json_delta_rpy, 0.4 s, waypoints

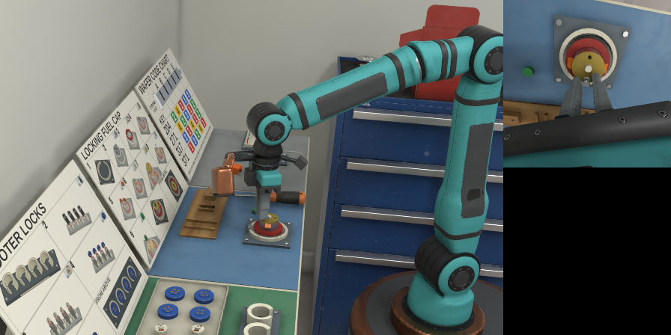R 608 77 863, 1 0 -100, -12 99 0, 17. Camera 905 1481 1627, -17 -90 -41, -99 16 5

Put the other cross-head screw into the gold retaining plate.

{"arm": {"position": {"x": 5.9, "y": -13.9, "z": 16.4}, "rotation": {"roll": 0.0, "pitch": 0.0, "yaw": 1.5}}}
